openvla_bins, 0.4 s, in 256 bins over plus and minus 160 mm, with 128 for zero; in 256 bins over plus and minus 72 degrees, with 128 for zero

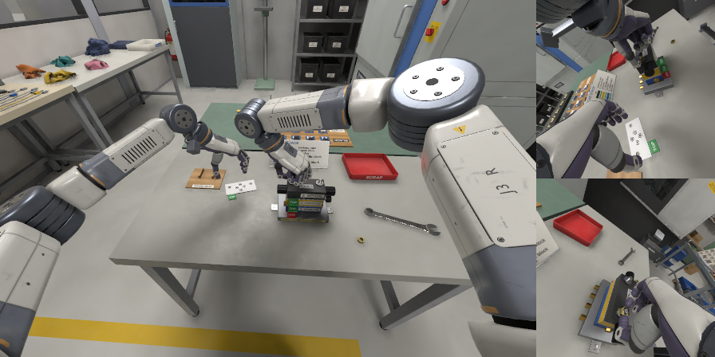R 72 9 593, 0 73 68, 97 15 -17, 6, tips 18 31 106, 18 61 108, 6 43 73, -10 40 65, -22 39 59. L -119 -21 642, 0 73 68, -93 25 -27, 70, tips 15 -4 125, 21 -90 126, 4 -90 125, -12 -90 122, -27 -91 109. Base. Head -2 43. Camera 533, 0 -73 -68

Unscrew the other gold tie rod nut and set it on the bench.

129 127 129 128 89 92 4 128 129 128 128 127 128 128 128 127 128 128 126 128 128 127 128 128 128 128 128 128 187 128 128 128 128 128 128 128 128 128 128 128 128 128 128 128 128 128 128 128 128
